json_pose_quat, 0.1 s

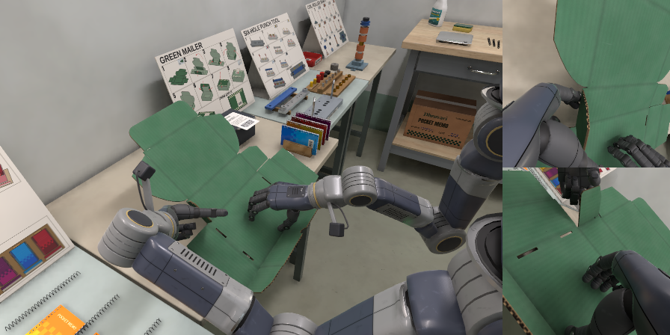R 474 0 824, 44 2 -90, 83 38 41, 61, tips 16 7 124, 21 84 125, 4 83 124, -13 86 122, -28 88 110. L 562 117 905, -39 -84 -37, -84 17 51, 96, tips 15 13 123, 22 -110 123, 6 -106 125, -10 -40 66, -21 -39 59. Base. Camera 211 514 1402, 42 -69 -59, -86 -52 0
{"right": {"position": [0.474, 0.000, 0.824], "rotation": [0.181, 0.540, 0.811, 0.132], "gripper": 0.061, "thumb": [0.016, 0.007, 0.124], "index": [0.021, 0.084, 0.125], "middle": [0.004, 0.083, 0.124], "ring": [-0.013, 0.086, 0.122], "little": [-0.028, 0.088, 0.110]}, "left": {"position": [0.562, 0.117, 0.905], "rotation": [0.541, 0.626, -0.540, 0.153], "gripper": 0.096, "thumb": [0.015, 0.013, 0.123], "index": [0.022, -0.110, 0.123], "middle": [0.006, -0.106, 0.125], "ring": [-0.010, -0.040, 0.066], "little": [-0.021, -0.039, 0.059]}, "base": [0.000, 0.000, 0.000]}

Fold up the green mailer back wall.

{"right": {"position": [0.478, 0.000, 0.813], "rotation": [0.124, 0.547, 0.824, 0.082], "gripper": 0.060, "thumb": [0.015, 0.009, 0.125], "index": [0.021, 0.085, 0.125], "middle": [0.004, 0.085, 0.125], "ring": [-0.012, 0.085, 0.122], "little": [-0.028, 0.087, 0.109]}, "left": {"position": [0.563, 0.114, 0.897], "rotation": [0.527, 0.624, -0.553, 0.165], "index": [0.023, -0.105, 0.124], "middle": [0.006, -0.105, 0.125], "little": [-0.021, -0.039, 0.060]}, "base": [0.000, 0.000, -0.001]}
